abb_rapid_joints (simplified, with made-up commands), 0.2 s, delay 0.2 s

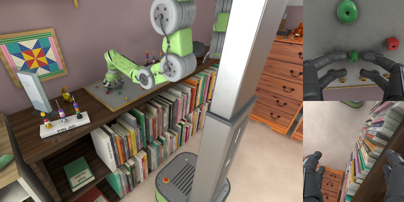R joints 62 -30 81 60 124 143 37, 252 -525 85, 0 -1 -100, 91 41 0, 126, tips 18 -74 147, 18 74 147, -18 74 147, -18 -74 147. L joints 1 -12 58 54 35 -95 -78, 591 177 18, 36 -10 -93, 26 96 0, 25, tips 18 20 131, 18 -21 130, -18 -20 130, -18 21 131. Torso joints 773. Base. Camera -303 665 549, 61 -57 -55, -69 -72 -3
T_ROB_R: MoveAbsJ [62.3,-29.9,80.9,59.7,123.8,142.9,37.0], v10, fine, tool0;
T_ROB_R: g_MoveTo 126.1;
T_ROB_R: Set_thumb [18.4,-73.8,146.7];
T_ROB_R: Set_index [18.4,73.7,146.7];
T_ROB_R: Set_middle [-18.4,73.7,146.7];
T_ROB_R: Set_ring [-18.4,-73.7,146.7];
T_ROB_L: MoveAbsJ [0.8,-11.8,58.1,54.1,34.7,-94.7,-77.5], v10, fine, tool0;
T_ROB_L: g_MoveTo 25.0;
T_ROB_L: Set_thumb [18.4,20.4,130.6];
T_ROB_L: Set_index [18.4,-20.6,130.4];
T_ROB_L: Set_middle [-18.4,-20.2,130.5];
T_ROB_L: Set_ring [-18.4,20.6,130.6];
Set_torso [773.0];
Set_base [0.0,0.0,0.0];

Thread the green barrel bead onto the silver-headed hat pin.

T_ROB_L: MoveAbsJ [0.8,-11.9,58.1,54.2,34.7,-94.7,-77.5], v10, fine, tool0;
T_ROB_L: g_MoveTo 15.1;
T_ROB_L: Set_thumb [18.4,15.4,130.6];
T_ROB_L: Set_index [18.4,-15.6,130.4];
T_ROB_L: Set_middle [-18.4,-15.2,130.5];
T_ROB_L: Set_ring [-18.4,15.6,130.6];
